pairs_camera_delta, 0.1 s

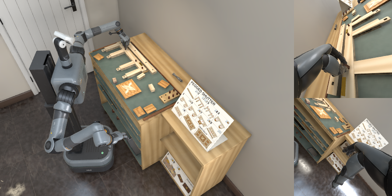R -186 277 1458, 1 65 76, 67 -57 48, 96, tips 17 -13 122, 29 106 123, 6 107 125, -18 107 121. L -204 -488 2249, 3 66 75, -84 -39 38, 0, tips 17 -36 124, 24 -56 125, 6 -45 63, -14 -43 56. Base. Camera 2294, 0 -65 -76

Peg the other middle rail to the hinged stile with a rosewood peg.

R: position x=+0 y=+0 z=+0 thumb thumb_x=+0 thumb_y=+0 thumb_z=+0 index index_x=+0 index_y=+0 index_z=+0 middle middle_x=+0 middle_y=+0 middle_z=+0 ring ring_x=+0 ring_y=+0 ring_z=+0 | L: position x=+0 y=+5 z=+6 thumb thumb_x=+5 thumb_y=-14 thumb_z=-5 index index_x=-1 index_y=+13 index_z=-5 middle middle_x=+0 middle_y=+0 middle_z=+0 ring ring_x=+0 ring_y=+0 ring_z=+0 | base forward=+0 left=+0 turn_left=+0.0
